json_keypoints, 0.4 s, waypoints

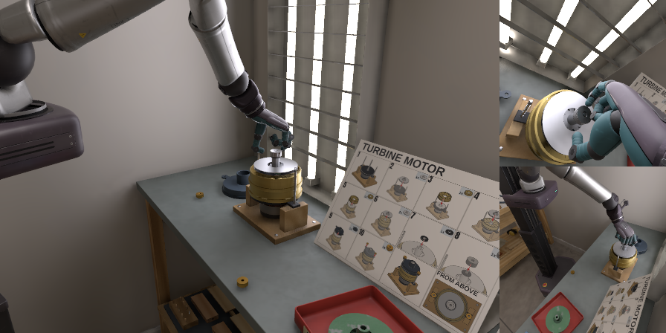R 638 -159 213, 0 0 -100, 84 -55 0, 31, tips 16 15 109, 15 79 110, 7 44 74, -10 40 66, -22 39 59. Base. Camera -192 -754 572, 72 59 -37, 63 -78 -1
{"arm": {"points": [638.1, -159.8, 332.9, 616.4, -145.5, 213.0, 659.0, -173.4, 212.8], "thumb": [16.1, 15.4, 109.3], "index": [15.4, 79.0, 110.4], "middle": [6.5, 43.6, 73.8], "ring": [-10.0, 40.4, 66.1], "little": [-21.6, 38.9, 59.2]}, "base": [0.0, 0.0, 0.000]}

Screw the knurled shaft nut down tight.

{"arm": {"points": [645.6, -166.8, 324.2, 625.0, -153.2, 204.2, 665.6, -179.8, 204.1], "thumb": [15.6, 19.6, 109.8], "index": [15.6, 75.1, 111.0], "middle": [6.5, 43.6, 74.0], "ring": [-10.0, 40.4, 66.3], "little": [-20.6, 38.9, 59.2]}, "base": [0.1, 0.1, 0.000]}
